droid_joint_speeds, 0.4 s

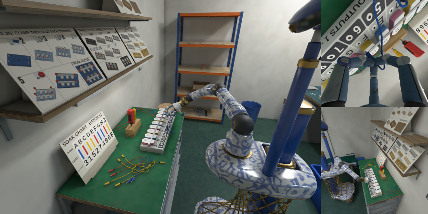R joints 73 71 32 62 29 46 -109, 568 -442 119, 74 25 -62, 55 31 78, 2, tips 0 -9 130, 10 3 133, -7 2 133. Torso joints 589. Base. Camera 305 870 837, 21 -87 -43, -97 -24 0

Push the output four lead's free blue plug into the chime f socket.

[-0.01, 0.10, 0.00, -0.08, -0.01, -0.01, -0.04, 1.00, 0.000, 0.000, 0.000, 0.000, 0.000, 0.000, 0.000, 0.000, 0.000, 0.000, 0.000, 0.000, 0.000]
